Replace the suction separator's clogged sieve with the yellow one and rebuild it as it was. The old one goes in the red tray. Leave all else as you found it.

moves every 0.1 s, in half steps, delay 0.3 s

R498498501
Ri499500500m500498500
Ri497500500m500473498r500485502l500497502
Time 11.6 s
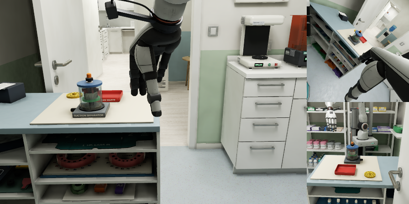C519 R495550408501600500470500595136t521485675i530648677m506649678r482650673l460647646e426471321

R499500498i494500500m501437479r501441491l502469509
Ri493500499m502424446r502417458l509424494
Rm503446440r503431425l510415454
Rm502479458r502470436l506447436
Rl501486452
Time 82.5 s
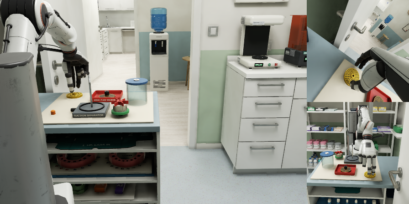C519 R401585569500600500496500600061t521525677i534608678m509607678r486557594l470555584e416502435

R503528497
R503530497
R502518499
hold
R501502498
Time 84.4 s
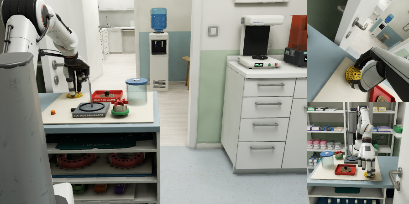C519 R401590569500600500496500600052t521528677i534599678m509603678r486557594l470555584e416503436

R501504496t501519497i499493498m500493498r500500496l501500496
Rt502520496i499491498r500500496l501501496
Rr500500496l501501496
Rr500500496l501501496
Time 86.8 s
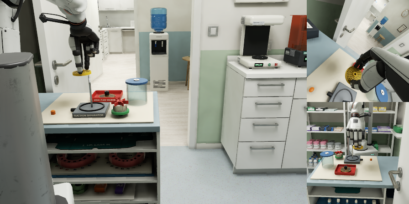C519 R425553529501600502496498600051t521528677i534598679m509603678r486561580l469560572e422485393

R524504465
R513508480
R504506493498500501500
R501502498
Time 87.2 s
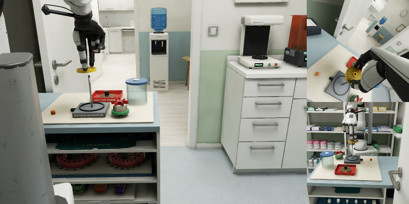C519 R434548514500600501496499600051t521528677i534598679m509603678r486561580l469560572e421484380

hold
hold
hold
hold
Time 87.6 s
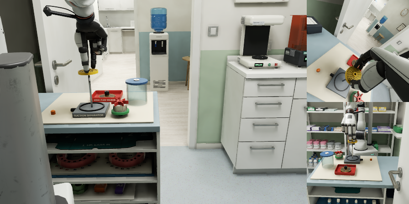C519 R436549512500600500496500600051t521528677i534598679m509603678r486561580l469560572e421484378

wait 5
R502500499
hold
hold
hold
R499500498
R500502500
R500506500
R500508500
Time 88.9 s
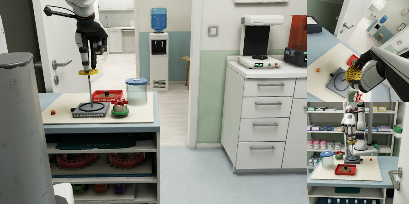C519 R436549512500600500496500600051t521528677i534598679m509603678r486561580l469560572e421484378

R499510498
R501510498
R501510498
R502510499
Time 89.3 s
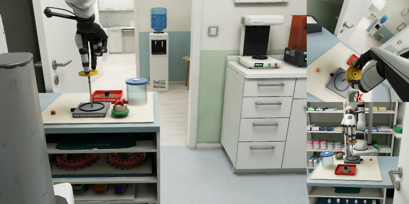C519 R436551512500600500496500600051t521528677i534598679m509603678r486561580l469560572e421484379

R500510500
R499510498
R499510498
R499508498
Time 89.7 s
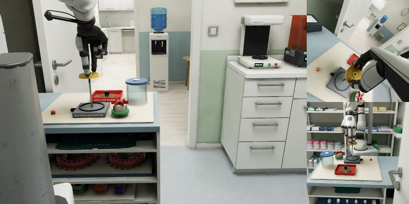C519 R436553512500600500496500600051t521528677i534598679m509603678r486561580l469560572e421484379

R500508500
R500510500
R499512498
R499510498
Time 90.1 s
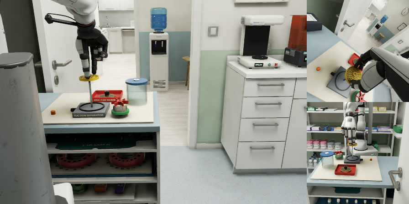C519 R436556512500600500496500600051t521528677i534598679m509603678r486561580l469560572e421484379

R502508499
R502510499
R499508498
hold
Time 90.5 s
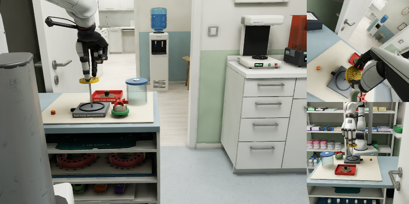C519 R436558512500600500496500600051t521528677i534598679m509603678r486561580l469560572e421484379

hold
hold
R502518499
R502538499
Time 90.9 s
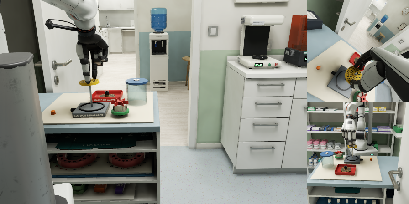C519 R436560512500600500496500600051t521528677i534598679m509603678r486561580l469560572e421484379

R499556498
R499566498
R499568498
R501562498
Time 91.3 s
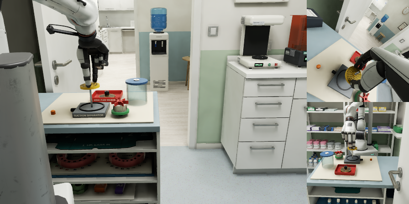C519 R436565512500600500496500600051t521528677i534598679m509603678r486561580l469560572e421484380

R499552498
R499540498
R498528499
R498518499
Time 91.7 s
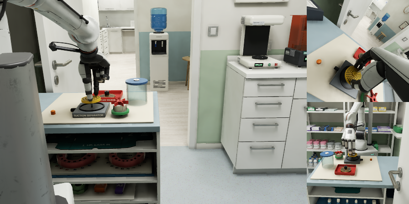C519 R436579512500600500496500600050t520529677i534598679m509602678r486561580l469560572e422484383

R498508499
hold
hold
Rt502516497i498492498m500494498r500499500l501499501
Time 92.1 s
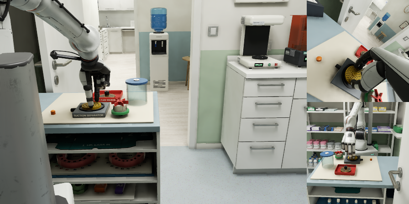C519 R436585512500600500496500600050t520529676i534598679m509602678r486561580l469560572e422484385

R499498498t502508499i499499499m500499499r500500504l501498505
R499496498t502499500i499507499m500504500r500495508l501497509
Rt501495500i500510499m500506500r500498507l501497509
R498494499t501494500i500509500l501498506
R499492498r500500503l501499504
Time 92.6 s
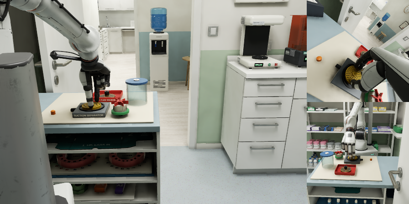C519 R436585512500600500496500600050t520530676i534599678m509603678r486561583l469558575e422484385

R500474500t500499500i500501500r500500503
R500450500r500500503
R500422500r500500503
R500402500
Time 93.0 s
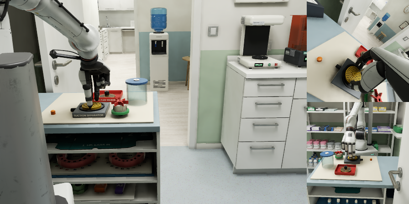C519 R436584512500600500496500600063t521525676i534609678m509609678r486558590l470555584e422484385

R500394500r500499502
R501398502
R503412510
R504436524
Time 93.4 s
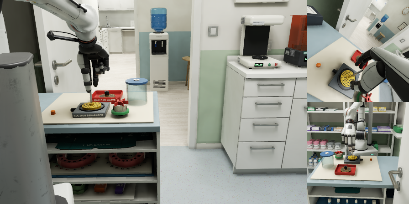C519 R436566512500600501496499600063t521525676i534608678m509609678r486558593l470555585e421484380

R510468551
R515490577
R517520593
R517546593
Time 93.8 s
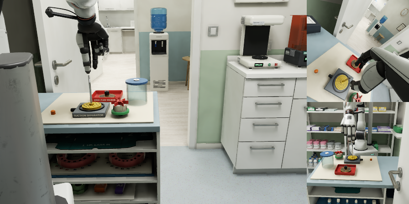C519 R437549515501600501496499600063t521525676i534608678m509609678r486557594l470555585e421484381

R516568583
R513582571
R511584563
R512582561
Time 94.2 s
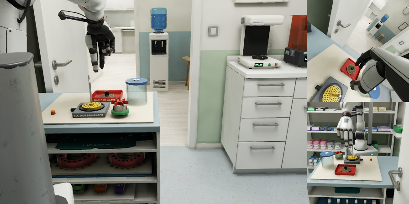C519 R440555535500600499496501600063t521525676i534608678m509609678r486557594l470555585e425486400

R510570551
R509556539
R505538526
R504522515
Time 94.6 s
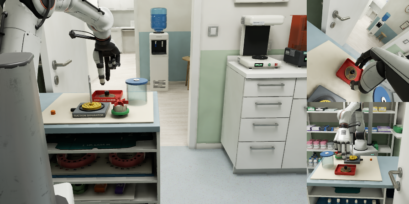C519 R443573549500600499496502600063t521525676i534608678m509609678r486557594l470555585e428491416

R502510508
hold
hold
R499498496
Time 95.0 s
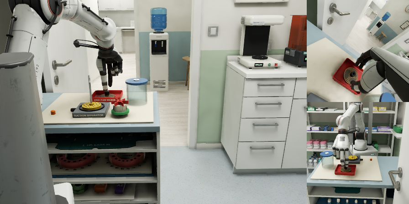C519 R444580555500600499496501600063t521525676i534608678m509609678r486557594l470555585e430495424

hold
hold
hold
hold
hold
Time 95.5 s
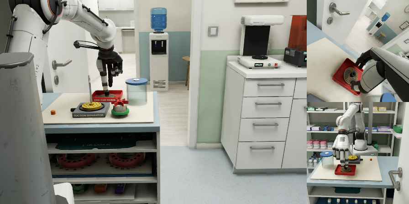C519 R444581555500600500496500600063t521525676i534608678m509609678r486557594l470555585e430495424

R499496496
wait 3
R501504502t500505500i500495500m500495500
R501512504t500511500i500490500m500489500
R501518502t500511500i500489500m500488500
R500522500t500510500i500489500m500488500
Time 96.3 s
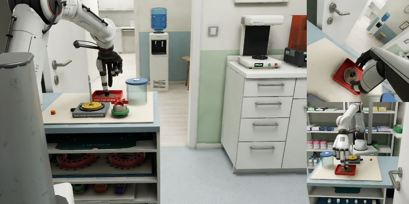C519 R444581555500600500496500600062t521525676i534608678m509609678r486557594l470555585e430495423

R501518498t500509500i500491500m500495500
R499516496t500502500i500496500m500495500
R499510498t500503500i500497500
R499506498t500501500i500499500m500498500
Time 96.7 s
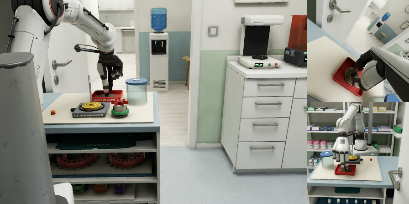C519 R444585556500600500496500600035t521538676i534595678m509594678r486557594l470555585e430496425

R501502498t501506499i499497500m500497499r500500497l500501498
Rt500501500i500501500m500499500r499500500l500501500
Rt500505499i500498499m500497499r500500499l500500499
Rt500499500i501500500m500501500r500500502l500499501
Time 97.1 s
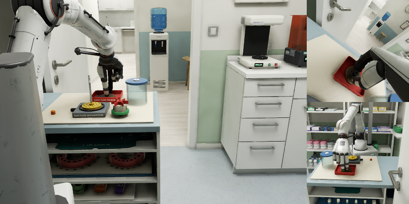C519 R444588556500600500496500600028t521542677i534590678m509591678r486557594l470555585e430496426

Rt500501500i500499500m500498500r500500501
Rt500502501i500498501m500497501
Ri500496501
Rt500504500i500496500m500495500
Rt500505500i500494500m500495500
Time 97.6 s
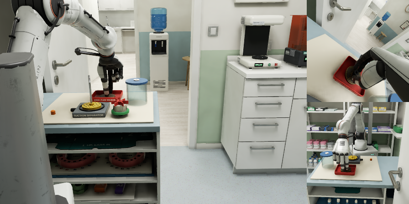C519 R444588556500600500496500600024t522544676i534589678m509589677r486557594l469555584e430496426

Ri500494500m500495500
Rt500499500i500499500m500495500
Rt500504499i499497499m500499499
Rt501510497i499496498m500498498r500501497l501501498
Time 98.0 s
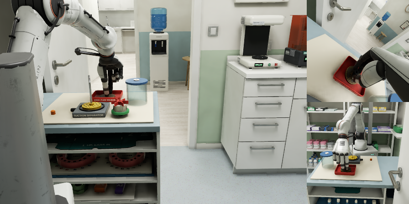C519 R444588556500600500496500600015t522548677i534585678m509583678r486557594l469555585e430496426

Rt501512497i499495498r500500496l501501496
R499494498t501510497r500500496l502501496
R499476496i499494498m500496498r500500496l501501496
R498454494m500496499r500500496l501501496
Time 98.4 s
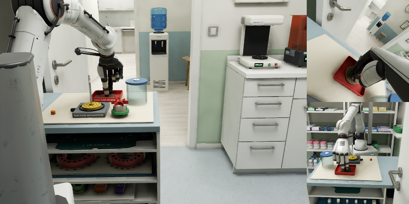C519 R444588556500600500496500600013t521548677i534584679m509581678r486557593l469555584e430496426

R497434482t501509498i498493498r500501496
R495424466r500501496l500501497
R491422444t502510497r500501496l500501497
R487424429t502512497i499492498m500496498r500501496l500501497
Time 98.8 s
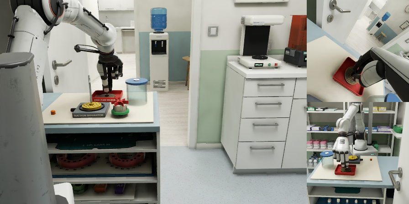C519 R444583556500600500496500600012t521550676i534584678m509581677r486557587l470557579e430496424

R485428423t502513496i499491497r500501497l500501497
R487430421r499502498
R486430419r499502498
R486434419
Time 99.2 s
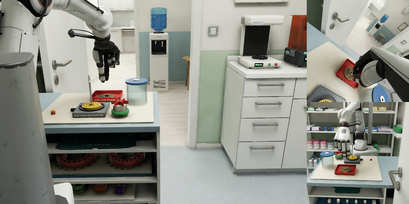C519 R442567545500600501496499600011t521550676i534585679m509580678r486558582l470558575e427489411

R486452419
R486472417496498501500
R487494431
R492504446
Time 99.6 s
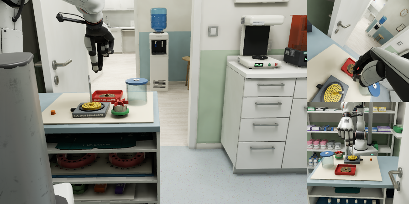C519 R439552528500600502497498600011t521550676i535584678m509580677r486560580l469559573e424485393

R495514466
R498518484
R499514496
hold
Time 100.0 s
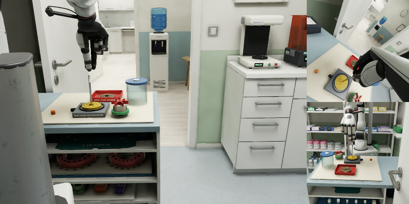C519 R436549513500600501496499600011t521550676i535584678m509580677r486560580l469559573e421484379

hold
hold
hold
hold
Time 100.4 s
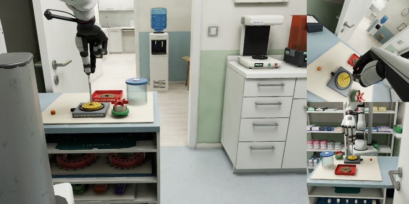C519 R436552511500600500496500600011t521550676i535584678m509580677r486560580l469559573e421484378

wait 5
R500500500
Rt503512496r500501499
hold
hold
hold
R501502496
R501506496
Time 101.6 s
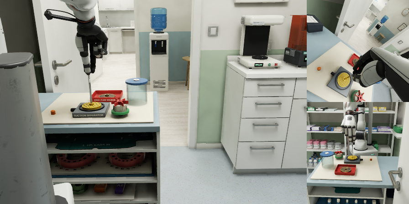C519 R436552511500600500496500600011t522550676i535584678m509580677r486561580l469559573e421484378

R501508498
R502508499
R499510498
R499510498
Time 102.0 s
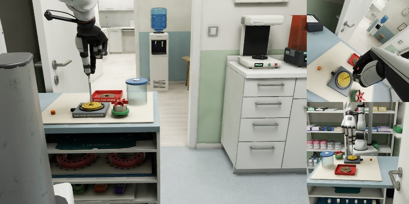C519 R436553510500600500496500600011t522550676i535584678m509580677r486561580l469559572e421484378

R499510498
R500510500
R500510500
R500510500
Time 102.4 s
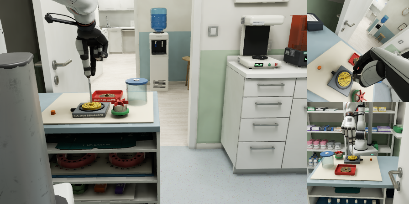C519 R436555510500600500496500600011t522550676i535584678m509580677r486561580l469559572e421484378

R499510498
R499512498
R500510500
R500510500t503512497i497490497m499497499
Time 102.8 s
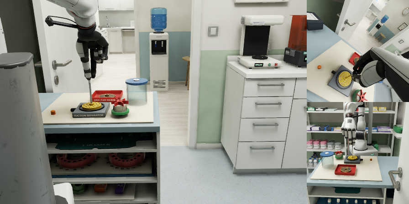C519 R436558510500600500496500600011t522550676i535584678m509580677r486561580l469559572e421484378

R499510498
R499510498
R500510500
R500508500
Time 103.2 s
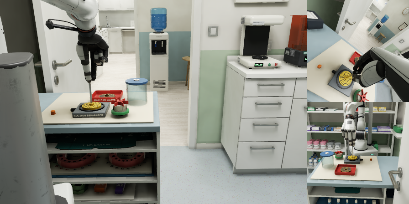C519 R436560510500600500496500600011t522550676i534584678m509580677r486561580l469559572e421484378

hold
hold
hold
R501520498
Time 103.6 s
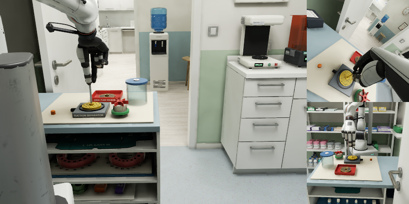C519 R436562510500600500496500600011t522550676i534584679m508579677r486561580l469559572e421484378

R501544498
R500562500
R499570498500502500500
R499562498
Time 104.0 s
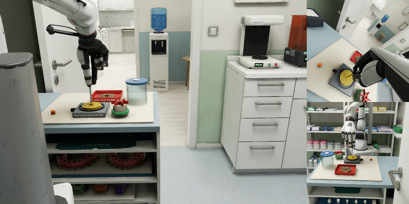C519 R436566510500600500496500600011t522550676i534584679m508579677r486561580l469559572e421484379

R499548498t502513496m500499499
R501532498
R501520498
R499508498
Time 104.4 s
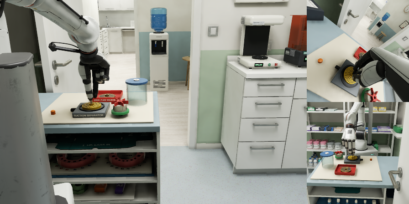C519 R436580510500600499496501600011t522550676i534584679m508579677r486561580l469559572e421484382

hold
hold
hold
R502502499
